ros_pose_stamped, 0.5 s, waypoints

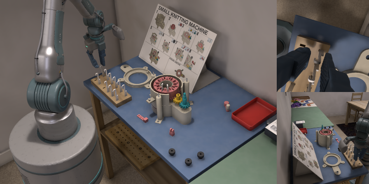R 415 281 102, 1 0 -100, 100 -3 1, 23. Base. Camera -309 -1098 1160, 43 64 -63, 79 -61 -8
pose: {position: {x: 0.4153, y: 0.2814, z: 0.1016}, orientation: {x: 0.718, y: 0.696, z: 0.002, w: 0.004}}
gripper: {position: 0.0226}
base: {forward: 0.0000, left: 0.0000, turn_left: 0.000}

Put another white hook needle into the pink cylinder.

pose: {position: {x: 0.4135, y: 0.2810, z: 0.0788}, orientation: {x: 0.720, y: 0.693, z: 0.005, w: 0.004}}
base: {forward: 0.0000, left: 0.0003, turn_left: 0.000}
